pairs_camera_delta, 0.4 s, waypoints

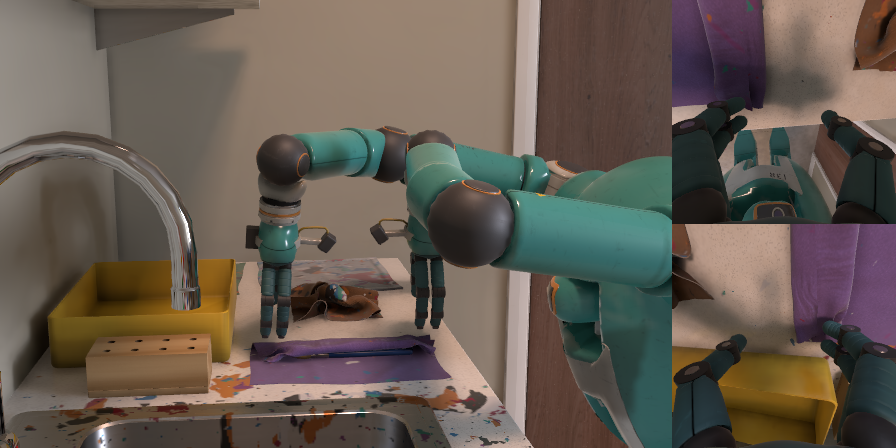R -93 129 1234, -8 93 36, 8 36 -93, 84, tips 0 -51 146, 12 50 147, -12 50 147. L 132 120 1267, -1 93 36, -7 -36 93, 84, tips 0 51 146, 12 -50 147, -12 -50 147. Base. Camera 412, -1 -98 -18

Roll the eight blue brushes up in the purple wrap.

R: position x=+0 y=+11 z=+5 rotation rx=-0.5 ry=+0.0 rz=-0.2 grip=+1 thumb thumb_x=+0 thumb_y=+0 thumb_z=+0 index index_x=+0 index_y=+0 index_z=+0 middle middle_x=+0 middle_y=+0 middle_z=+0 | L: position x=+0 y=+11 z=+5 rotation rx=-0.4 ry=+0.0 rz=+0.0 grip=+1 thumb thumb_x=+0 thumb_y=+0 thumb_z=+0 index index_x=+0 index_y=+0 index_z=+0 middle middle_x=+0 middle_y=+0 middle_z=+0 | base forward=+0 left=+0 turn_left=+0.0
